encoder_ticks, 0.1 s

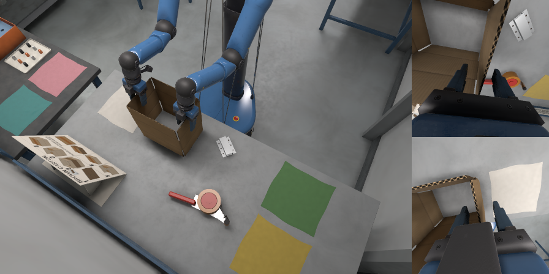R joints -12 34 83 -3 -107 10, 640 -110 249, 18 -1 -98, 1 -100 1, 56. L joints -7 31 87 0 -108 7, 634 153 250, 18 -1 -98, -2 100 -2, 56. Torso joints 798. Base. Camera 1016 551 1239, -34 -27 -90, -53 85 -5
1914,2429,2994,2016,832,2159,56,1973,2405,3038,2043,817,2132,56,798,0,0,2048

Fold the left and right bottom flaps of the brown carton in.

1913,2430,2993,2015,832,2161,56,1972,2406,3037,2043,817,2134,56,798,0,0,2048
